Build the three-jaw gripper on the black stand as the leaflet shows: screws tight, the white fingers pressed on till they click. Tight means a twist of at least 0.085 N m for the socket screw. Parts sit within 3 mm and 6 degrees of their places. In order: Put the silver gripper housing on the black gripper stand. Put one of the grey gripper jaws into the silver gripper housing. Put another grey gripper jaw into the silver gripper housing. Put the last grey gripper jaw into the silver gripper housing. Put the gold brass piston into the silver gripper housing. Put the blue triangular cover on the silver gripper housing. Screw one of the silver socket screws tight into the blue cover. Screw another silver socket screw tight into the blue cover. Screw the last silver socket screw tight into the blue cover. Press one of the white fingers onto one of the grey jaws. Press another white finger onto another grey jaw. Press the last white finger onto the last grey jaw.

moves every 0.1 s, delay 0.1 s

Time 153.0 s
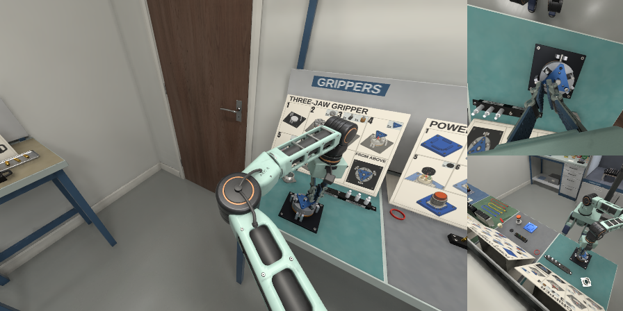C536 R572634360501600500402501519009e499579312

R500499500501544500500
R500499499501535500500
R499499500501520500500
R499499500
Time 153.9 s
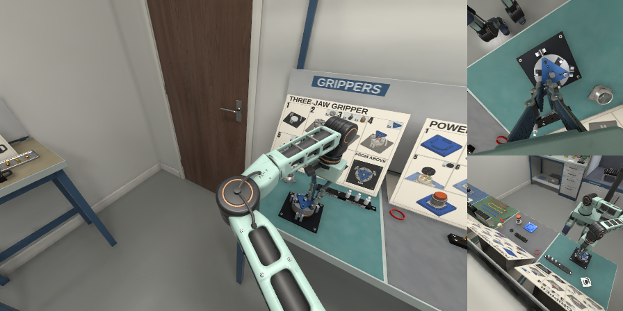C536 R572634360500600501431500573009e499581313

hold
R500501500500492500500
R500500500500479500500e500500500
R500500500499466500500
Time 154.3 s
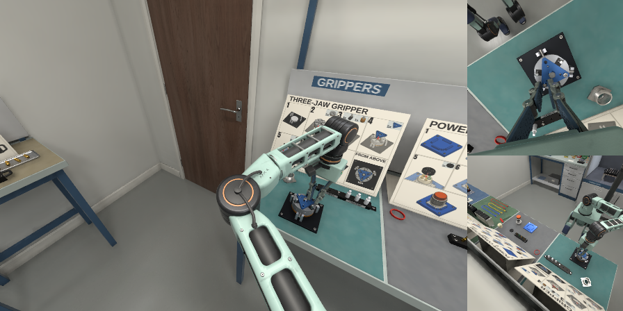C536 R572634360500600501428500569015e499581313

R500500500499455499500
R500500500499449499500e499493498
R499500500499449500500
R500500501499448500500e500493498
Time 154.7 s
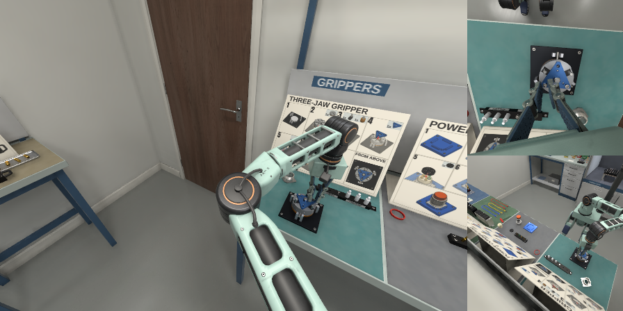C536 R572634360501600500401500514015e499579312

R500500500500448500500
R500500500499447499500
R500499500499448499500e499492497
R499499500499448500500
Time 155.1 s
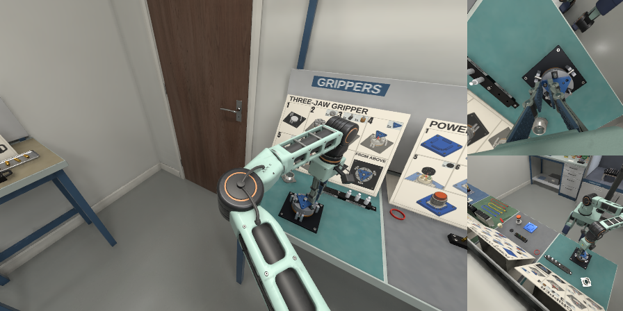C536 R572634360500600500420500440015e499575311

R500500500499448500500e500491497
R501500500500448499500
R500500501500448499500
R500499500499448499500e501491497
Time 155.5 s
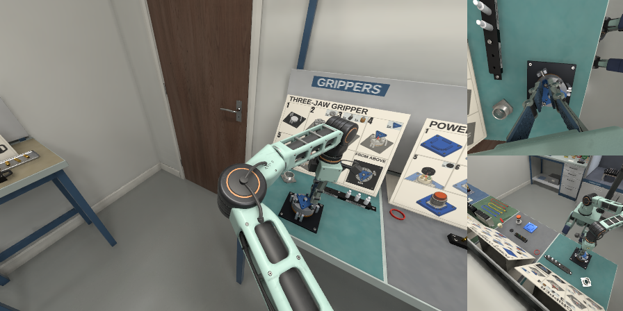C536 R572634360500600501486501401015e499571310

R500500500499447499500
R500500500499448499500
R499499500499448500500e502488496
R500500500499448500500
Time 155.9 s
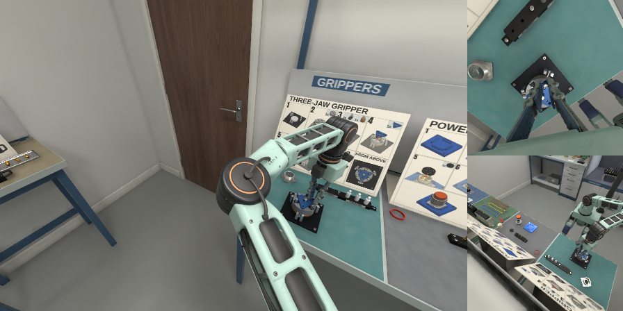C536 R572634360500600500560500420015e500565308

R500501501499449500500
R500500500500448500500e503487495
R500499500500447499500
R500500500499448499500
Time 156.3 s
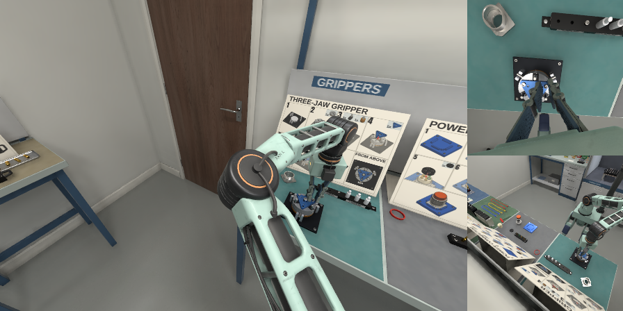C536 R571634360500600500599500487015e502560307

R500500500499447499500
R500499500499448500500e506487495
R500499500499448500500
R500500500500448499500
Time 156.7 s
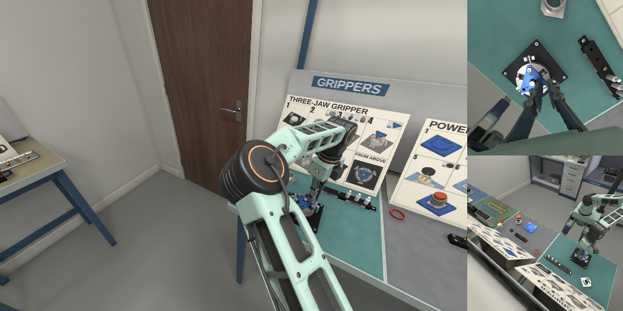C536 R571634360500600500580500560015e504554304

R500500500500448499500
R500500500499448499500e509486494
R501500501499448500500
R501500500499452500500e510488495
